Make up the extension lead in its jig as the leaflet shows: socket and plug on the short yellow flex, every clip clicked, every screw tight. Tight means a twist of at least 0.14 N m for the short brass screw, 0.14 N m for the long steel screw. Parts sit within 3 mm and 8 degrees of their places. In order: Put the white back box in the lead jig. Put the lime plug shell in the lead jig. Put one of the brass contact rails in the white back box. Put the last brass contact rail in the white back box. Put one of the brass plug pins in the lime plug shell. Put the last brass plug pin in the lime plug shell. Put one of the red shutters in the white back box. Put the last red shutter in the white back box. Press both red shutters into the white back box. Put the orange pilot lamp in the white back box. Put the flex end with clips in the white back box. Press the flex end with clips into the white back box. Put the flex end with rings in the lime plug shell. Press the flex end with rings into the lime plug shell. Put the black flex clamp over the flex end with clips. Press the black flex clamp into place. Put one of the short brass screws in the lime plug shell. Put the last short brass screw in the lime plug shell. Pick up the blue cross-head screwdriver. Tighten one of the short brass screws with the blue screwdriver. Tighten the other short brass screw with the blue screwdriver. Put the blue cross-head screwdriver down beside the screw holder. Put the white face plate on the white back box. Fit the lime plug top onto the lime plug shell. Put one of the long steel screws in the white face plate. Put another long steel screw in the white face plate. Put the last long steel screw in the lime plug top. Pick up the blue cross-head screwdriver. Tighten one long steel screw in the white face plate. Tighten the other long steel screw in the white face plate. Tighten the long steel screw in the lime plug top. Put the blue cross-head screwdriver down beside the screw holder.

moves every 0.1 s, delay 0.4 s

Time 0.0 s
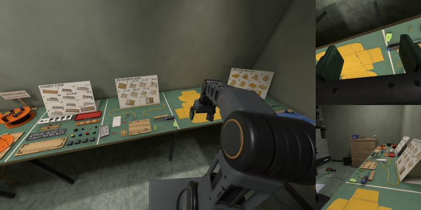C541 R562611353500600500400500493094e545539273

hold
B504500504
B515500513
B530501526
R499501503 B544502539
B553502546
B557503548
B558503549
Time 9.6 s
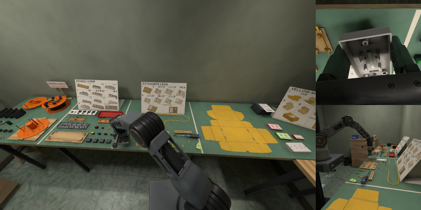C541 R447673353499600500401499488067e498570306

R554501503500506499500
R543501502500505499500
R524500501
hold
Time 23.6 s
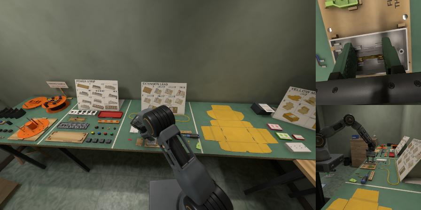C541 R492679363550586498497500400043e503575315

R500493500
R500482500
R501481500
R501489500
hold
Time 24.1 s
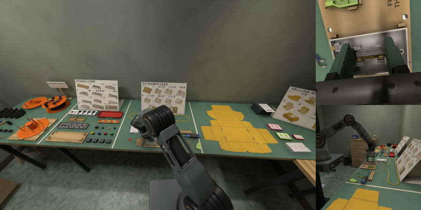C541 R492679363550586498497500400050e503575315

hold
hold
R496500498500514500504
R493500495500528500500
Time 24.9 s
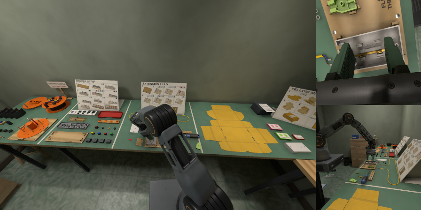C541 R491673362549587488477500403054e504574315

R486500494500546500500
R486500495500546501500
R486500495500547501500
R485499496500547500500
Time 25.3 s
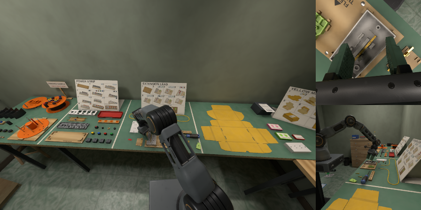C541 R486673358531587461421501439054e506579320

R485499497500546500500
R485500498500546500500
R485500498500546500500
R486499499500546500500
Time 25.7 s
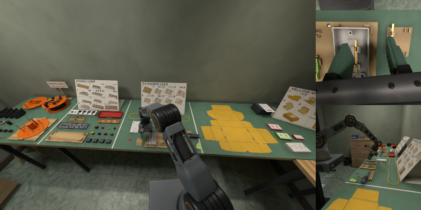C541 R479673356498587450400500504054e511577322

R487499500500546500500
R487499500500546500500
R488500500500546500500
R490501501500544500500
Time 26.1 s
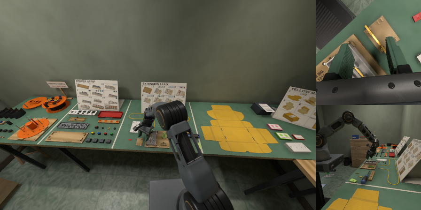C541 R473673356467587463426500567054e516570319

R493504501500533500500
R494507501501520500500
R496505501501510500500
hold
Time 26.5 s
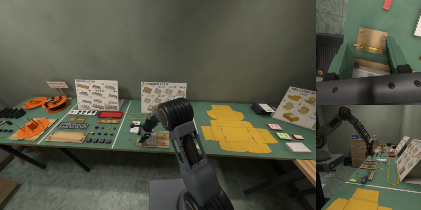C541 R468673356452587488477501597054e517564314

hold
hold
R500507500
R501513499
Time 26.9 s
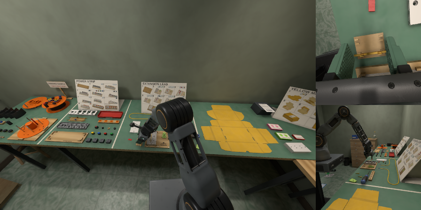C541 R466675356450587503505500600054e515562311

R501515499
R500513500
R500508500
hold
hold
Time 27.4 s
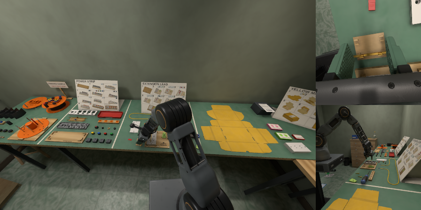C541 R466677356450587502505500600054e515564312

R500500500500500500481
hold
hold
hold
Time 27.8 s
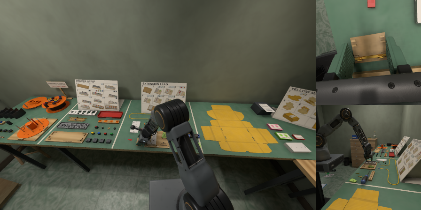C541 R467681356450587502504500600054e514566314

hold
hold
hold
hold
R502485501
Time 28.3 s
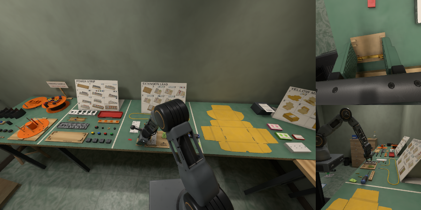C541 R467681356450587502504500600043e514566314

R508473502
R528478508
R547492515
R549499517
R538501513500499500500
R521501507
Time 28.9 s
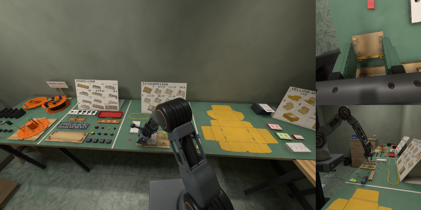C541 R468675356450587503505500600043e516562312

R507501502
hold
hold
R499507500
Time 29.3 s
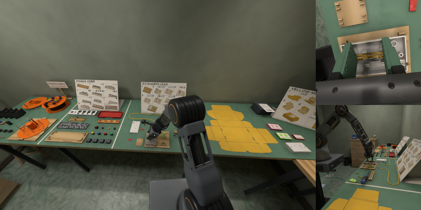C541 R487673363450587502504500600043e527561315

R500513500
R501513501500501500500
R501509501
R500505500
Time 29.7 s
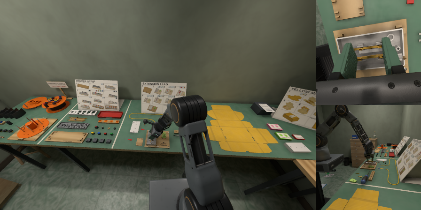C541 R488674363450587502504500600043e527561315

hold
hold
hold
R500500500500500500510
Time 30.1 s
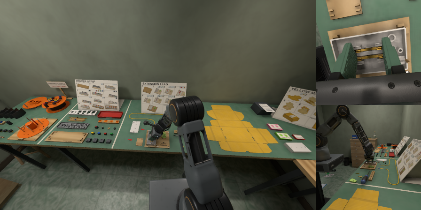C541 R488679363450587502504500600043e526564318

R500500500500500500507
hold
hold
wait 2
R501494500
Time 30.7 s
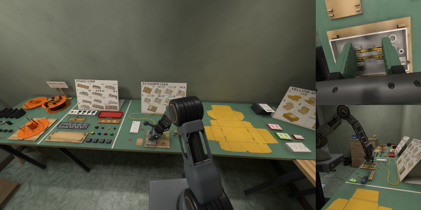C541 R488679363450587502504500600047e526564318

R501483500
R500481499
R500489499
R500498500
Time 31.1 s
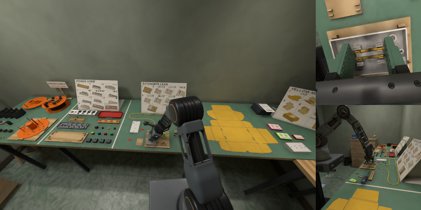C541 R488679363450587502504500600050e526563317

hold
hold
R510500497500489498467
R522500493500478495500
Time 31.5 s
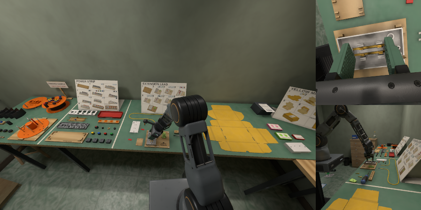C541 R488673363450587502504500600050e527560314

R532500491501469492500
R538501489503463490500
R541501489504461490500
R542500489505460491500
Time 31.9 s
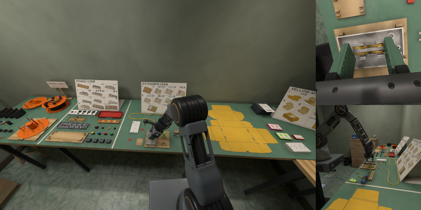C541 R490673362451587499498500600050e528560315

R542500490507459492500
R542501490508459492500
R541501491509460494500
R541500491509460495500
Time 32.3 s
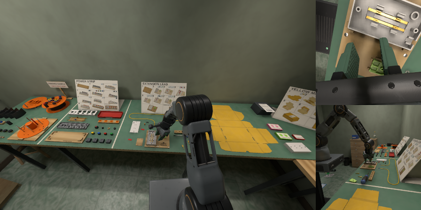C541 R507673358471594481443499582028e533560315

R541500492510460497500
R539500492510459498500
R537500493510460500500
R533501494510463501500
